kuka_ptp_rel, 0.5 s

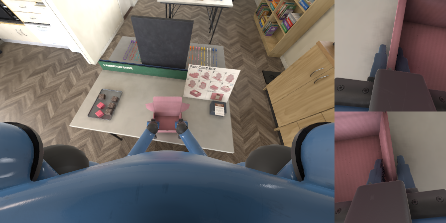R joints -26 -12 91 -24 -52 35, 444 -114 35, 56 -8 -83, 0 -99 10, 26. L joints -26 -11 88 -23 -51 35, 444 116 25, 54 8 -84, 1 -100 -9, 16. Torso joints 774. Base. Head 0 63. Camera 90 1 920, 46 0 -89, 0 -100 0

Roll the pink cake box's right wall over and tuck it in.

R: PTP_REL {A1 -0.05, A2 0.01, A3 -0.36, A4 -0.32, A5 0.53, A6 0.05}
R: GRIP(0.0)
L: PTP_REL {A1 0.08, A2 -0.08, A3 0.08, A4 0.06, A5 0.07, A6 -0.08}
L: GRIP(10.9)
